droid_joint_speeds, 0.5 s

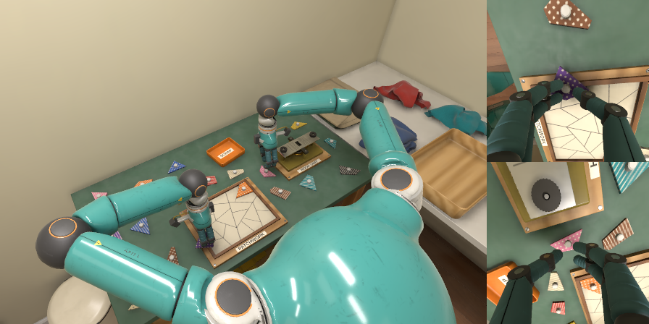R joints 105 66 -71 102 -85 89 73, 510 -183 61, -6 1 -100, -97 22 6, 15, tips 0 -16 145, 12 16 146, -12 16 146. L joints 119 69 -91 129 -84 75 75, 384 146 45, -5 1 -100, 99 -16 -5, 14, tips 0 16 145, 12 -15 146, -12 -15 147. Torso joints 373. Base. Camera -82 312 882, 57 -38 -73, -56 -83 -1

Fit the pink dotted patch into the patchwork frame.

[0.00, 0.00, 0.00, 0.00, 0.00, 0.00, 0.00, 0.88, 0.000, 0.000, 0.000, 0.000, 0.000, 0.000, 0.000, 0.000, 0.000, -0.02, -0.01, -0.01, 0.00, -0.03, -0.01, 0.01, 1.00, 0.000, -0.010, -0.005, 0.000, 0.005, -0.003, 0.000, 0.006, -0.004, 0.000, 0.000, 0.000, 0.000]
